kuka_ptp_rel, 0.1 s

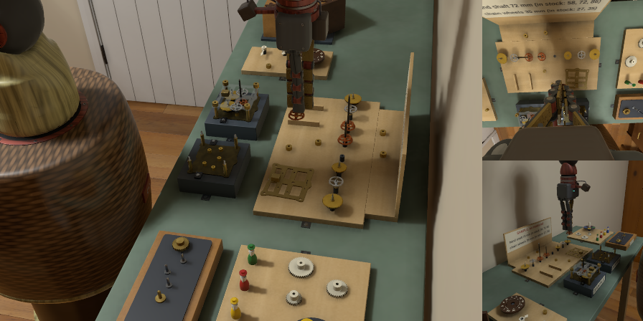R joints -2 3 32 107 0 38 12, 501 15 145, 1 0 -100, -19 -98 0, 2. Torso joints 215. Camera 499 -851 744, -10 76 -64, 100 6 -8

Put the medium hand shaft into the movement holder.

PTP_REL {A1 0.23, A2 -2.95, A3 0.61, A4 3.47, A5 0.00, A6 -1.10, A7 -0.23}
GRIP(0.0)
